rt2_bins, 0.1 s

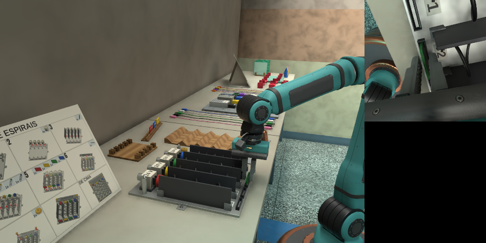R 457 218 889, 0 0 -100, 98 -21 0, 13. Base. Camera 543 1214 1348, 13 -95 -27, -99 -14 2

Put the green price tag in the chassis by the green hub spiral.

0 128 128 128 128 128 128 218 128 128 128
